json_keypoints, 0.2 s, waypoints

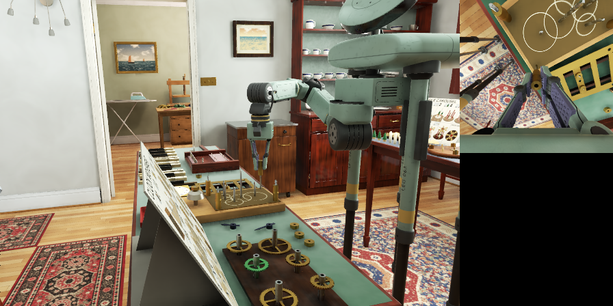R 487 -126 124, 0 0 -100, 89 -46 0, 15. Base. Camera 865 943 415, -24 -95 -22, -97 25 -2
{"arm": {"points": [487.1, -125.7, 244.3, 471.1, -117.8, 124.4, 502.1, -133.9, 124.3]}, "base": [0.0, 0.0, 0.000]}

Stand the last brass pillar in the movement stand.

{"arm": {"points": [486.3, -126.5, 239.3, 478.8, -119.5, 119.4, 494.3, -132.1, 119.3]}, "base": [0.1, 0.0, 0.000]}
